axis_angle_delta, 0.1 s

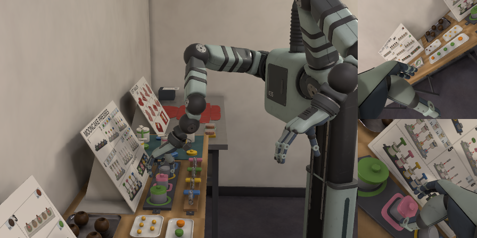R 530 -35 50, 0 0 -100, 95 -32 0, 56, tips 12 5 105, 20 74 106, 5 74 106, -8 34 55. L 308 471 273, 0 0 -100, -100 0 0, 81, tips 13 10 103, 18 -89 104, 3 -89 105, -11 -90 102. Base. Camera 805 1329 625, -23 -94 -26, -97 25 -2

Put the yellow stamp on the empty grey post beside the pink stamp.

right position: -0.7 -1.1 2.2; rotation: -0.02 0.01 1.00 3.5; gripper: 5.9; thumb: 0.0 -0.1 0.0; index: 0.0 0.1 0.0; middle: 0.0 0.1 0.0; ring: 0.0 0.0 0.1
left position: 0.0 0.0 0.0; rotation: 0.70 -0.71 0.00 0.1
base: 0.0 0.0 0.0
